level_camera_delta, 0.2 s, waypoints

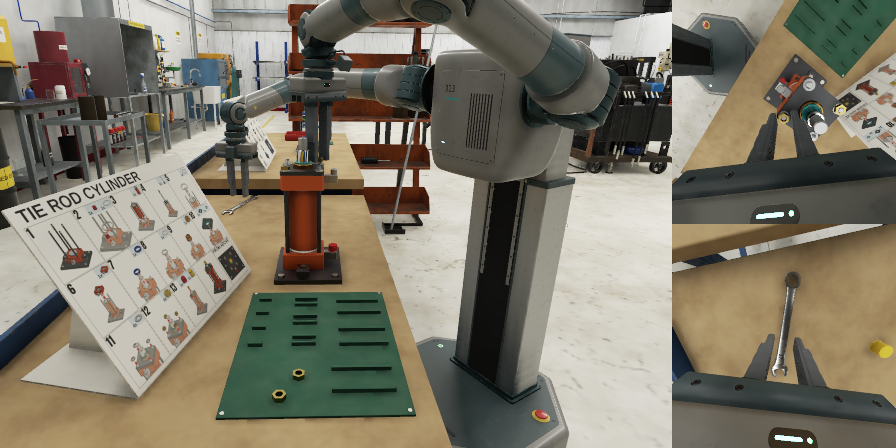R -318 386 1418, 0 100 0, 96 0 -30, 34. L -37 179 980, 0 100 0, -68 0 -74, 25. Base. Camera 430, 0 33 94, 100 -1 0

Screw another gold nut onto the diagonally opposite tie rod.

R501500500500499500500 L500500500500419500500 B500500500
